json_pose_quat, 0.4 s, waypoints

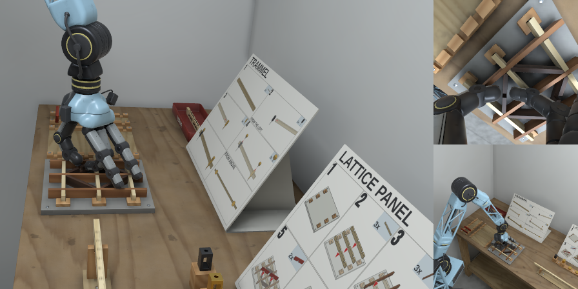R 494 -277 20, 0 0 -100, 47 -88 0, 13, tips 0 -20 158, 30 125 157, 0 16 160, -30 125 157. Camera 115 -1386 569, 51 78 -38, 86 -50 11
{"arm": {"position": [0.494, -0.277, 0.020], "rotation": [0.000, -0.970, -0.243, 0.000], "gripper": 0.013, "thumb": [0.000, -0.020, 0.158], "index": [0.030, 0.125, 0.157], "middle": [0.000, 0.016, 0.160], "ring": [-0.030, 0.125, 0.157]}}

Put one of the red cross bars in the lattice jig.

{"arm": {"position": [0.494, -0.277, 0.027], "gripper": 0.019, "thumb": [0.000, -0.023, 0.158], "index": [0.030, 0.126, 0.156], "middle": [0.000, 0.020, 0.160], "ring": [-0.030, 0.124, 0.157]}}
